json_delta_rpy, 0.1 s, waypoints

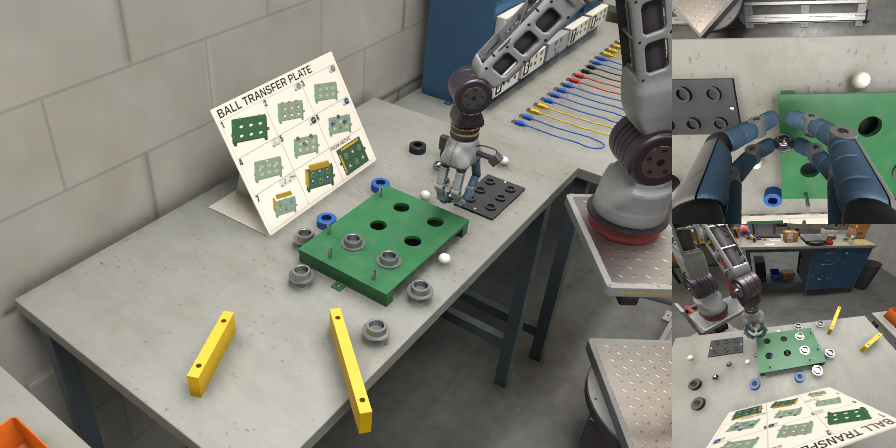R 693 31 86, -1 0 -100, 59 81 0, 5, tips 19 -13 144, 18 9 144, -18 18 146, -18 -18 146. Base. Camera 925 1269 892, 2 -81 -58, -100 -3 1

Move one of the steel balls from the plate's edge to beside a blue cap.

{"arm": {"position": {"x": 22.6, "y": -49.3, "z": -1.2}, "rotation": {"roll": -0.1, "pitch": -0.2, "yaw": 0.0}, "grip": 0.00, "thumb": {"thumb_x": 0.0, "thumb_y": 3.9, "thumb_z": -1.5}, "index": {"index_x": 0.0, "index_y": -6.8, "index_z": -3.5}, "middle": {"middle_x": 0.0, "middle_y": -15.5, "middle_z": -5.9}, "ring": {"ring_x": 0.0, "ring_y": 15.5, "ring_z": -5.9}}, "base": {"forward": 0.3, "left": 0.3, "turn_left": 0.0}}
